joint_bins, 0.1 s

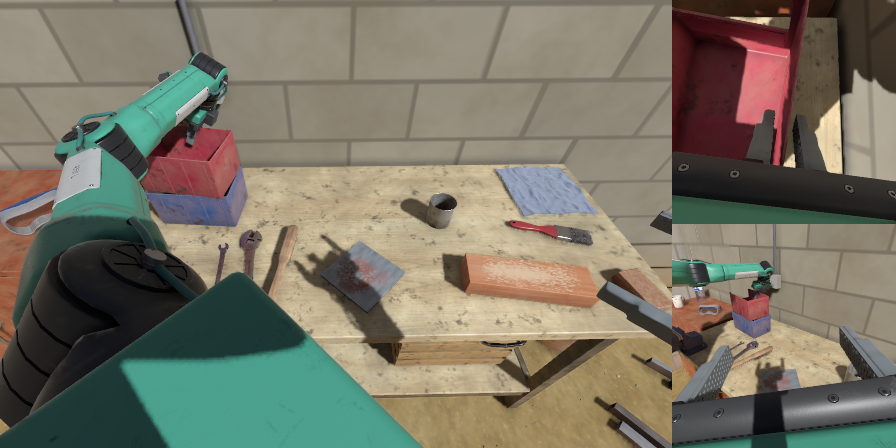R joints 35 30 -23 126 -85 56 -35, 481 -29 450, 11 99 -7, 98 -10 19, 110. L joints 42 74 -34 50 -133 93 93, 416 918 216, -29 38 -88, 82 57 -3, 20. Torso joints 826. Camera 113 59 717, 49 48 -73, 69 -72 0

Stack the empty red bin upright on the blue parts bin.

128 128 128 128 128 128 128 255 128 129 128 131 128 131 129 81 128
